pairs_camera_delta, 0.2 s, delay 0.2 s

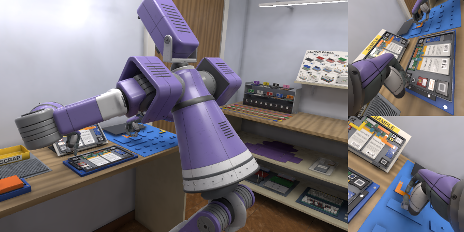R -233 114 1384, -15 97 20, -75 -24 62, 0, tips 18 35 106, 19 56 107, 7 44 69, -10 41 60. L -426 159 1097, -5 97 24, 5 24 -97, 0, tips 21 -44 80, 17 -48 124, 7 -43 74, -10 -40 66. Base. Camera 1316, 5 -97 -25

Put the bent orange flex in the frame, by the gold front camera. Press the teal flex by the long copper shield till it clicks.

R: position x=-39 y=+23 z=-94 rotation rx=-0.5 ry=-1.2 rz=+1.2 grip=-1 thumb thumb_x=+0 thumb_y=+2 thumb_z=-1 index index_x=+0 index_y=-2 index_z=-1 middle middle_x=+0 middle_y=+0 middle_z=+0 ring ring_x=+0 ring_y=+0 ring_z=+0 | L: position x=+0 y=+1 z=+0 rotation rx=-0.2 ry=+0.0 rz=+0.0 thumb thumb_x=+1 thumb_y=+0 thumb_z=+0 index index_x=+0 index_y=+0 index_z=+0 middle middle_x=+0 middle_y=+0 middle_z=+0 ring ring_x=+0 ring_y=-1 ring_z=+0 | base forward=+0 left=+0 turn_left=+0.0
